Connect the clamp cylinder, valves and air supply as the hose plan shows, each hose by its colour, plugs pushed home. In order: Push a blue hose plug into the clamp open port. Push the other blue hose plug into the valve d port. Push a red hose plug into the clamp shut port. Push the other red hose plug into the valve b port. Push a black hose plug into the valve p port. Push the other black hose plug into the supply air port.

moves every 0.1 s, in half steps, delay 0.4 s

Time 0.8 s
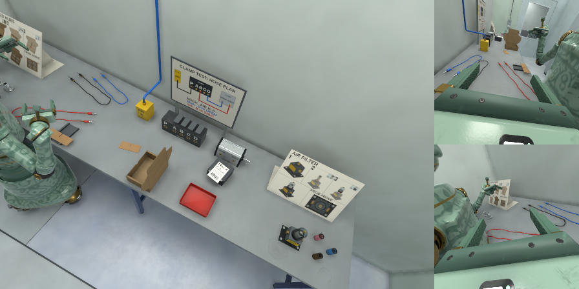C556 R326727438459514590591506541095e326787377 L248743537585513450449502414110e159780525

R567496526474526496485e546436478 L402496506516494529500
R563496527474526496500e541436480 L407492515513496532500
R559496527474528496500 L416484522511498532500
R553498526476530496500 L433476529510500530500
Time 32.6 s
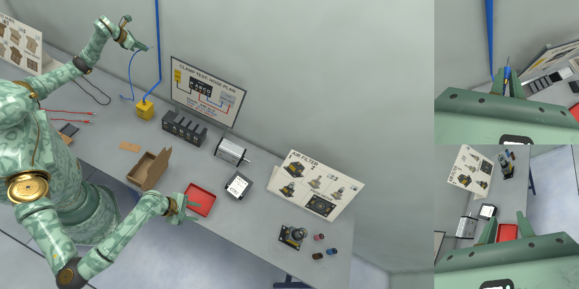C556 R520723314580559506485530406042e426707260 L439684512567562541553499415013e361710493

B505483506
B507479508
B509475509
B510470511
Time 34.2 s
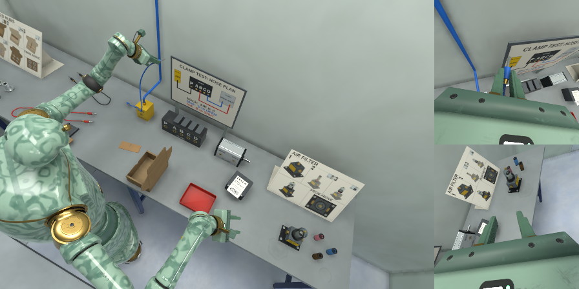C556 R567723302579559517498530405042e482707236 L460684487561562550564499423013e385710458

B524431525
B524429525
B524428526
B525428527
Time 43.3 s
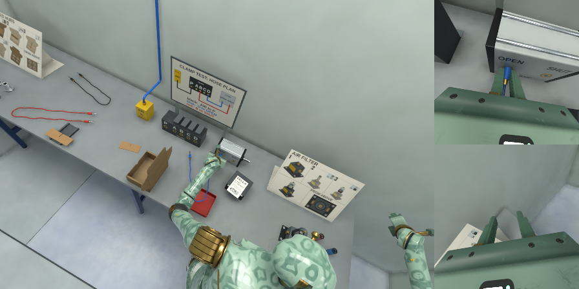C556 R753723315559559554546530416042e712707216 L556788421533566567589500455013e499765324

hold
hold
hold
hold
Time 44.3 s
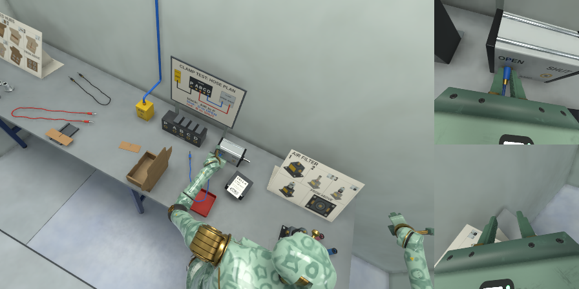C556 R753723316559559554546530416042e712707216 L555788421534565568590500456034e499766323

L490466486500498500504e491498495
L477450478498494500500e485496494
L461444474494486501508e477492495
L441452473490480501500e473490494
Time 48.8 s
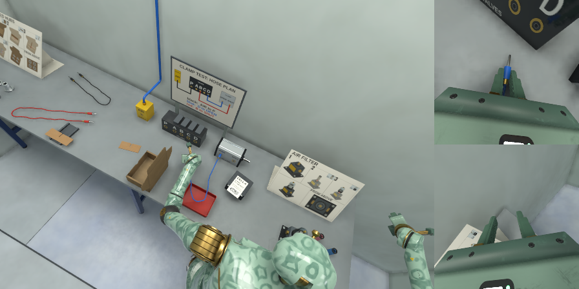C556 R753723316559559554546530416042e712707216 L510799422496580559600499508013e490763321

L501456506518500515500
L503468508524504518500
L501484508528510518500
L499494508526516516500
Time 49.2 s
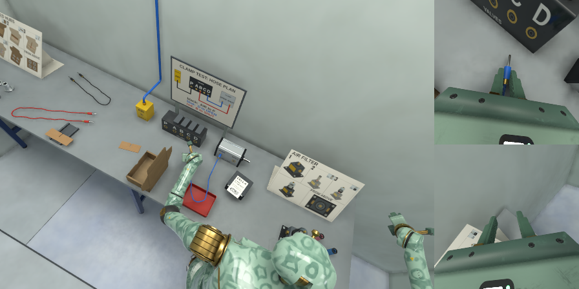C556 R753723316559559554546530416042e712707216 L510790422491576564600505509013e490763321

L497500506520524517500
L495502505513528518500
L492504503506530517500e463476492
L492502503499530518500e464468501
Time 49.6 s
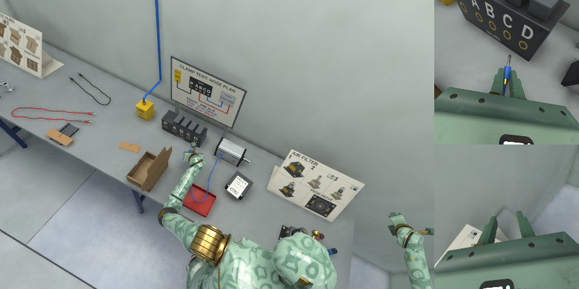C556 R753723316559560554546530416042e712707216 L510787424487564576599515504013e487763317

L492498501495530519500
L494498501493528521500
L494500499489526519500
L496498499489522517500
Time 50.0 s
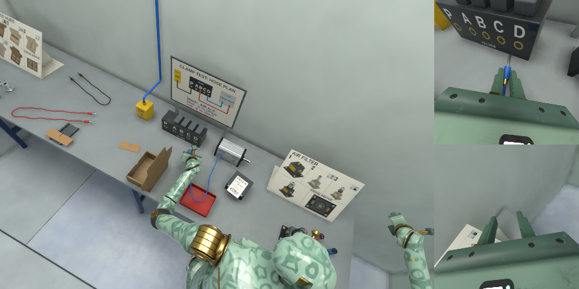C556 R753723316559559554546530416042e712707216 L509788425496558581594529484013e479758315

L496498499492516513500
L498498500495510509500
L498498500497506504500
hold
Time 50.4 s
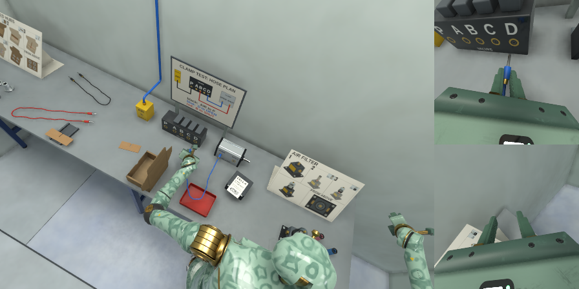C556 R753723316559559554546530416042e712707216 L508788425502563578585540465013e473748319

hold
hold
L504500511
L509502522
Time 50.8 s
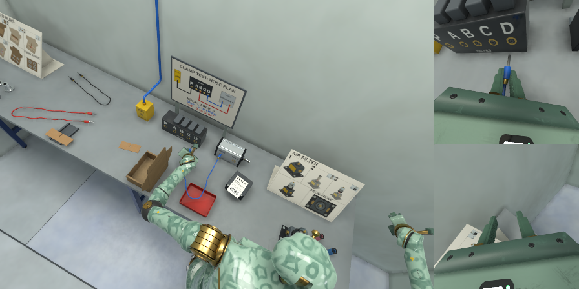C556 R753723316559559554546530416042e712707216 L508788425503565576581542460013e471746320

L512502528
L512502530e518496529
L512500530
L512498528
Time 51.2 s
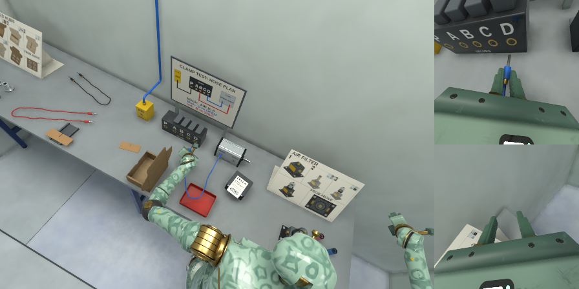C556 R753723316559559554546530416042e712707216 L509788427503565576581542460013e473747322

L513498524498500500500
L513498522e519496521
L511500522e517492523
L511500524e517494521
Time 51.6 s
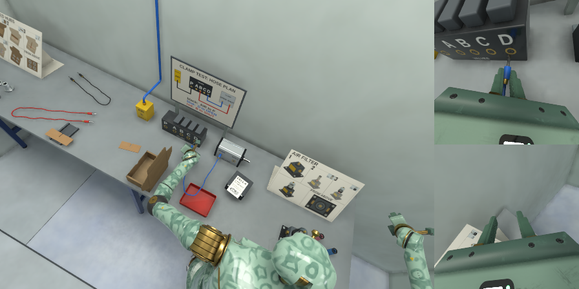C556 R753723316559559554546530416042e712707216 L511789434503565576581542460013e478747327

L512500528e521496523
L512500528e519494521
L514500530e521494523
L513500532e521496519
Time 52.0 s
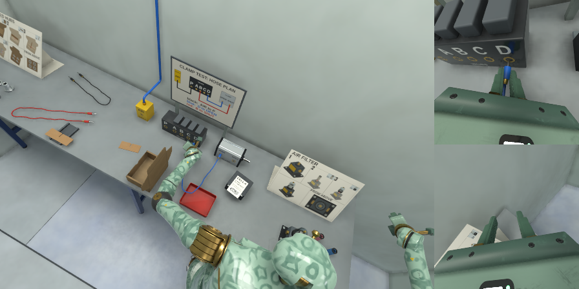C556 R753723316559559554546530416042e712707216 L514788438503566575581542460013e481746332

L510500526e516502513
L507498519e511500508
L504498513
L501498504
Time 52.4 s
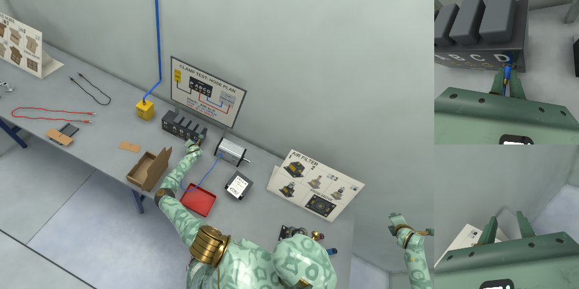C556 R753723315559559554546531417042e712707216 L515789441502567574581542460014e484745335

L500498500
L498498498
hold
L500498498
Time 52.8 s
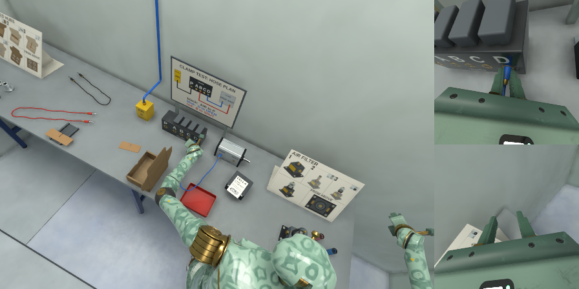C556 R753723316559559554546530416042e712707216 L515789441502567574581542460013e483744335

hold
hold
L500498498502500500520
hold
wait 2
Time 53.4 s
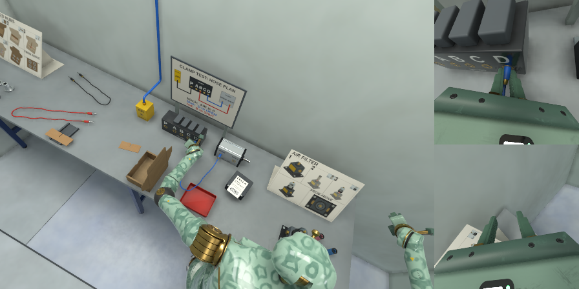C556 R753723316559560554546530416042e712707216 L515789441503566575581542460013e483744334

L499494496
L499482492
L500462484500498498504
L506442475503496494500
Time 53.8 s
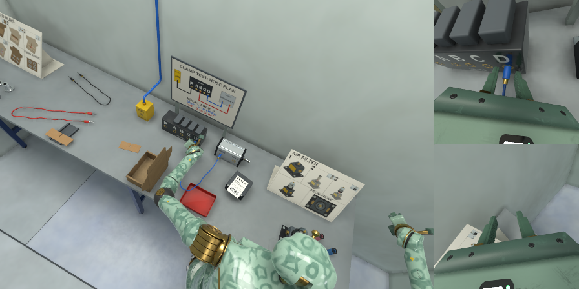C556 R753723316559559554546530416042e712707216 L515788441503565576581542460033e483744334

L509424467505494491506
L515410464510492487500
L517402464514490484504
L517398464517492482500e466470481
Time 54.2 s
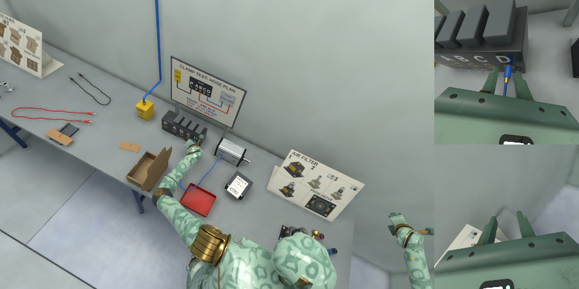C556 R753723316559559554546530416042e712707216 L515783438503565576582542461037e478741332

L517396466519496483503
L517394468522500485500
L516390474524506485500
L519390479526510488500e470448483
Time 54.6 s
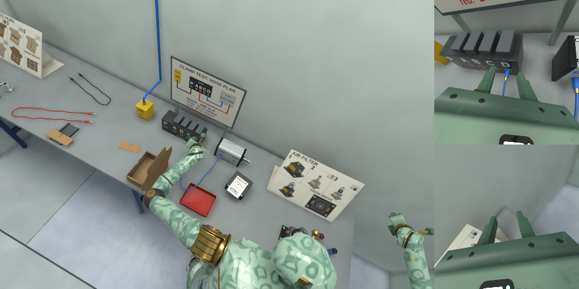C556 R753723316559559554546530416042e712707216 L518764431504558581588536470045e470734328

L520394485524510489500e477452489
L518406488518510490500e487462494
L513422494513508492500e490468497
L508446497
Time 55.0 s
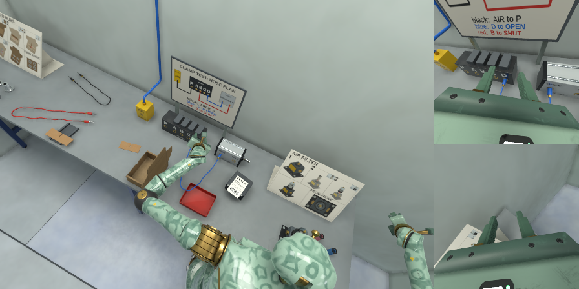C556 R753723316559559554546530416042e712707216 L522742425511543589591531474048e463724325

L504470499503502496500
L500486500
hold
hold
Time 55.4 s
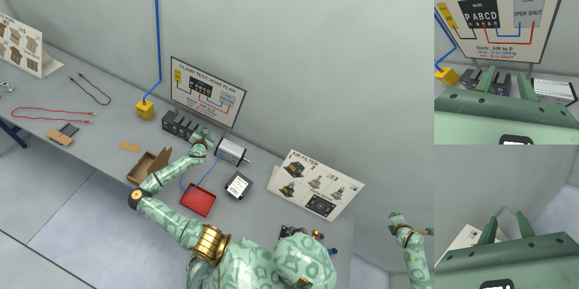C556 R753724316559559554546530416042e712708216 L525724422519531593591529472048e461717324

hold
hold
B500503500
B499507500
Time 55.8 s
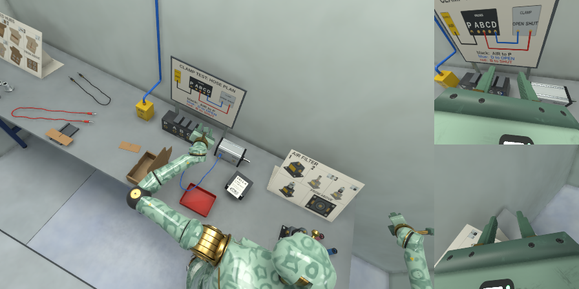C556 R753723316559559554546530416042e712707216 L525722422520531593592528471048e461716324

B498512500
B498516500
B498519500
L500500500 B497522500
B497526500
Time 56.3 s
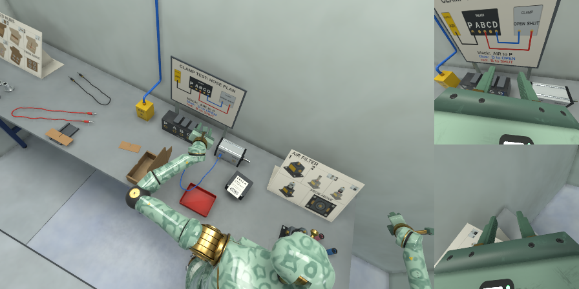C556 R751724317559560554546530416042e710707217 L523722423520531593592528471048e458716325

B496530500
B496534500
B495537500
B495540500
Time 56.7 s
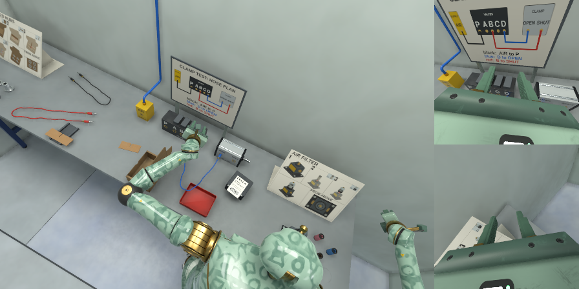C556 R742724320559560554546531416042e701707220 L514722426519531593592528471048e449716328

B495543500
B494546500
B494548500
B494550501
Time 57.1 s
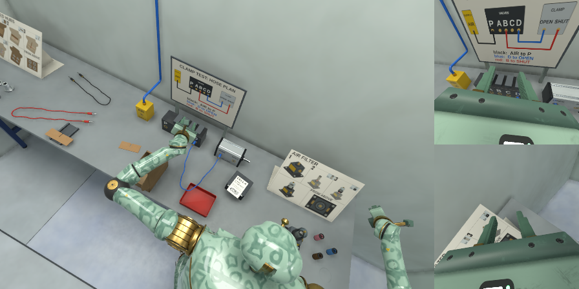C556 R727724325559560554546530416042e686707225 L500722431520531593592528471048e435716333

B493553501
B493554500
B493556500
B493557500
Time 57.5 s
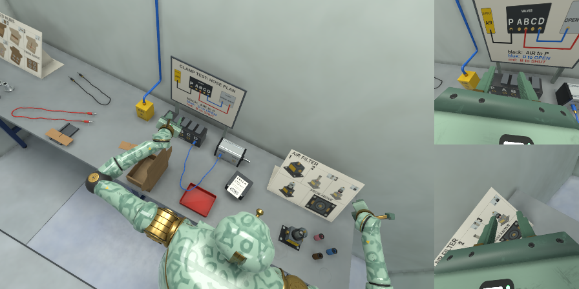C556 R708723331559559554546530417042e667707231 L480722437519531593592528472048e416716339

B493558500
B492559500
B492559500
B492559500
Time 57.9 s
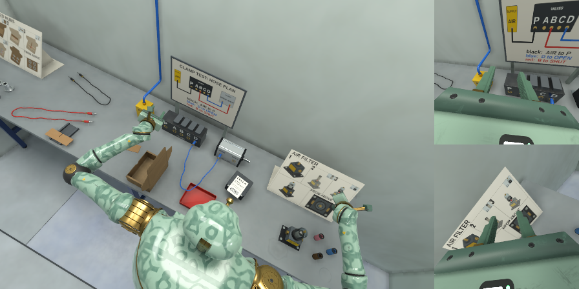C556 R686723339559559554546530417042e645707239 L458722445519531593592528472048e393716346

B493560500
B493560500
B492559500
B492558501
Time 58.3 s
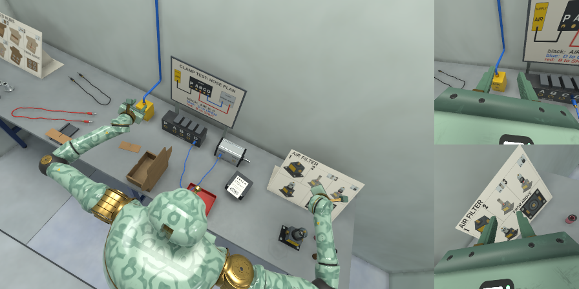C556 R662723347559559554546530417042e621707247 L434722453519531593592528472048e369716354

L501498496502500500500 B493557501
B493555500
B493554500
B494552500
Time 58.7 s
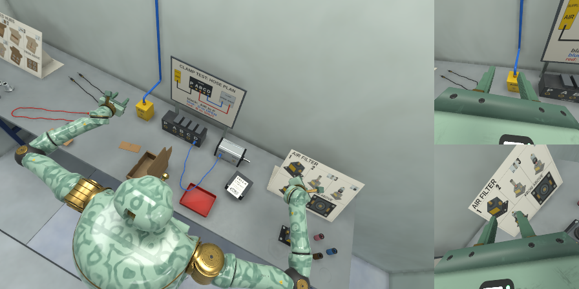C556 R638723355559559554546530417042e597707255 L410722461519531593592528472048e345716362

B494550500
L500498500 B494548500
B494545500
B495542500
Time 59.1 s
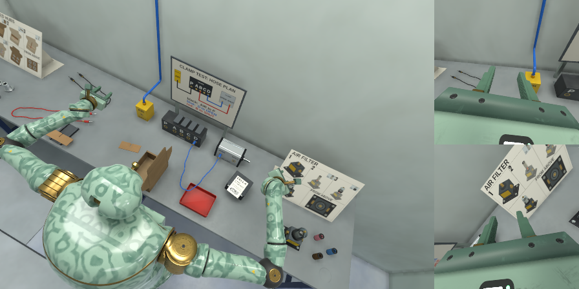C556 R616723362559559554546530417042e576707262 L388722468519530593592528472048e324716369

B495539500
B495536500
B496533500
B496530500
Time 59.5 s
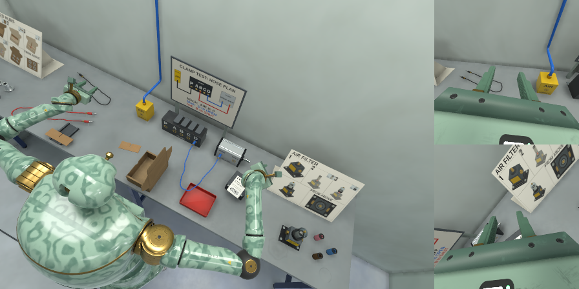C556 R598723368559559554546530417042e557707268 L370722474519530593592528472048e305716375

B497526500
B497522501
B498519501
B498515500
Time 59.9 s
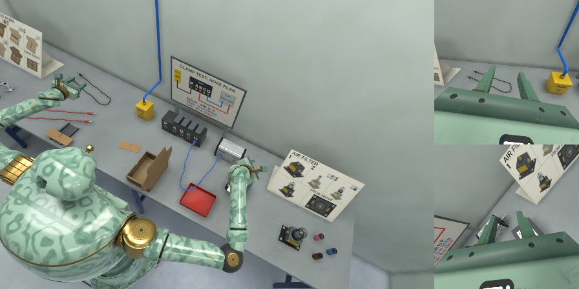C556 R584723373559559554546530417042e544707273 L356722479519530593592528472048e292716380

B499511500
B499506500
hold
hold
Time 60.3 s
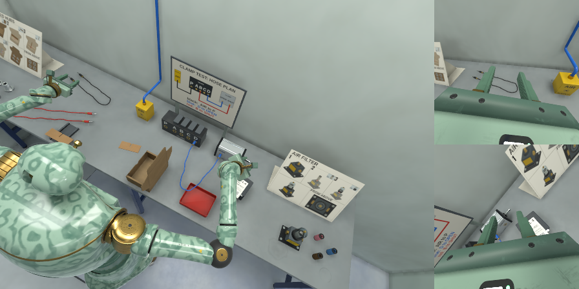C556 R575723376559559554546530417042e536707276 L347722481519530593592528472048e284716382

hold
hold
hold
L500506500502502500500
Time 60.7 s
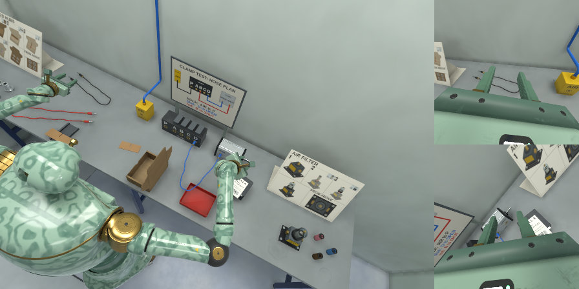C556 R575723376559559554546530417042e534707276 L347722481519530593592528472048e282716383

L504514501504506501500
L506528503506512499500
L508540503510516499500
L508554501512522500500
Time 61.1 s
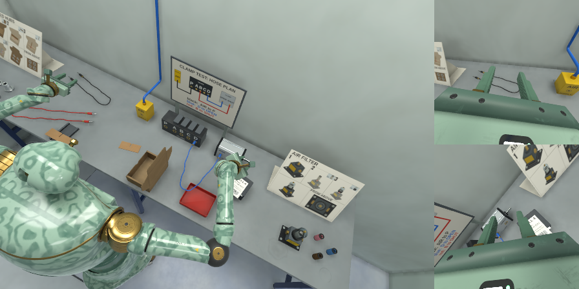C556 R575723376559559554546530417042e534707276 L347722482520530593592529472048e282716383

L510560499512526498500
L510566499510526498500
L510570498510528498500
L511572496507530497500
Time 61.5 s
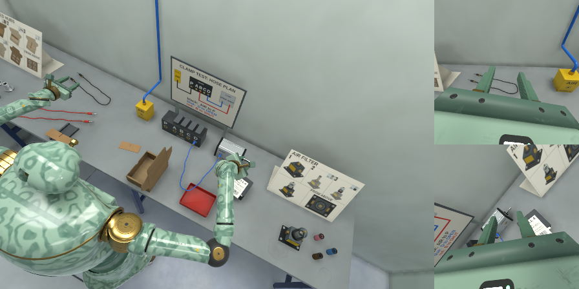C556 R575723376559560554546530417042e534707276 L349732482532523592587531462048e282723379

L511572494502532498500
L510572489498532500500
L508570487496532499500
L506566487492530501500
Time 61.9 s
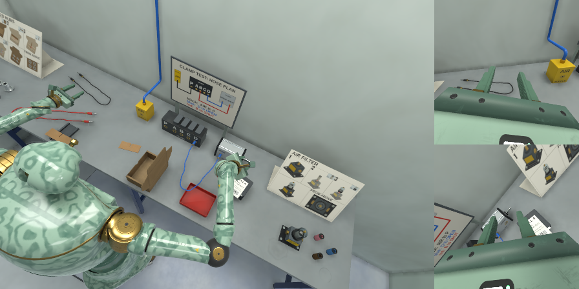C556 R575723376559560554546530417042e534707276 L351745482548517586580532449048e282730376

L502560486489528504500
L498554484487526506500
L498548484485526508500
L496546483480526511500
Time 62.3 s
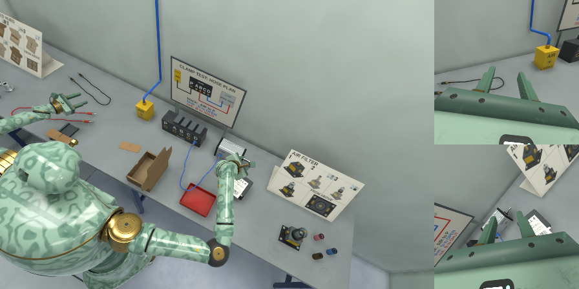C556 R575723376559559554546530417042e534707276 L353760480566519572566531431048e283727380

L495544481480526515500
L491542480479524517500
L489540480477524519500
L485534482477522521500
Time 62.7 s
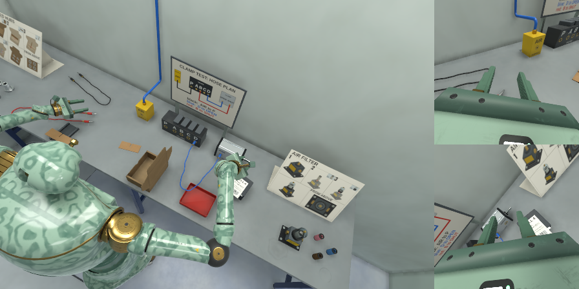C556 R575723376559559554546530417042e534707276 L353770477577530556550526417048e286724385

L480530483478520525500
L474526484480520527500
L470522485480520527500
L461516488482518528500
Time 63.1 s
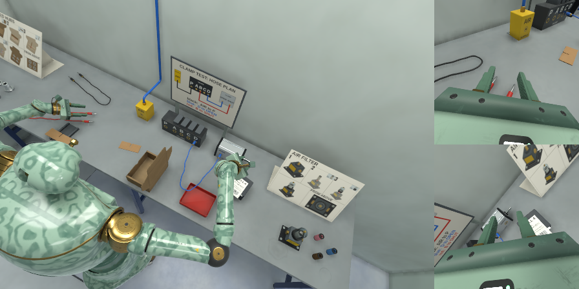C556 R575723376559559554546530417042e534707276 L350779473580548536532517407048e289723390

L457514490483518530500
L454512493486516528500
L456508496488514525500
L464506497491510519500
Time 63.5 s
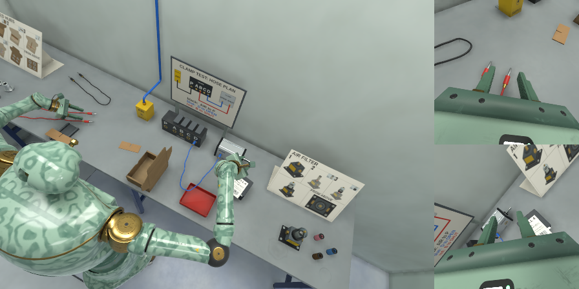C556 R575723376559559554546530417042e534707276 L344784471573566517516508402048e292722394

L474502498494508513500
hold
L498500500
hold
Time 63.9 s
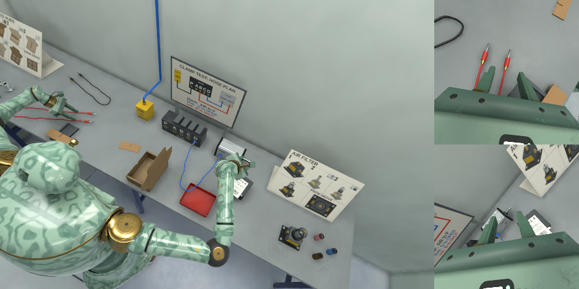C556 R575723376559559554546530417042e534707276 L335786469561579504506501400048e296721398

hold
L510506499500500500495
L522514501500502500490
L536526503
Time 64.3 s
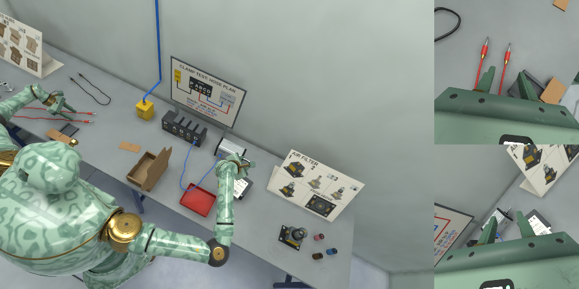C556 R575723376559559554546530417042e534707276 L334786469559581502504500400048e297721399

L546534505500502498500
L544536502500502498500
L536534501
L524530500
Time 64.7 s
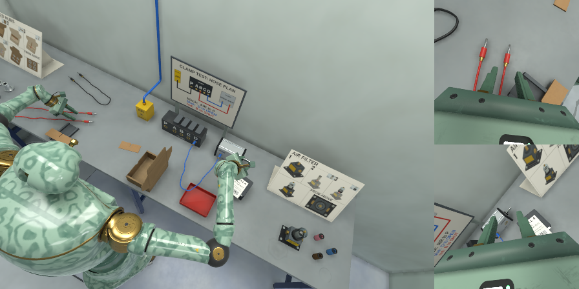C556 R575723376559559554546530417042e534707276 L338789470559581501503500400038e299723400

L514526500502500500497
L508518499
L504512501
L502506500
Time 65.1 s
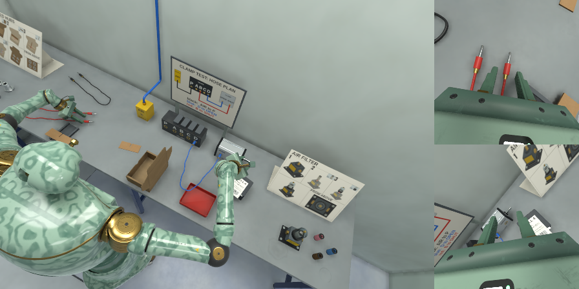C556 R575723376559560554546530417042e534707276 L346797470560580501502500400038e304728402

hold
hold
L502504500500500500465
hold
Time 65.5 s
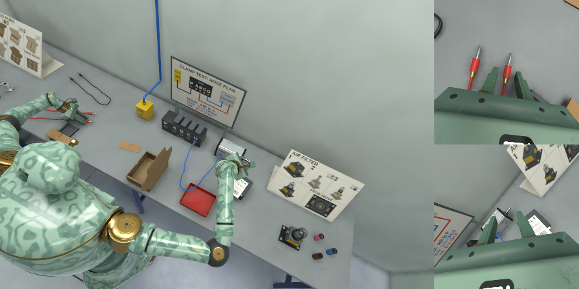C556 R575723376559559554546530417042e534707276 L347799470560580501502500400035e305729403

hold
hold
L502502498
L500492498
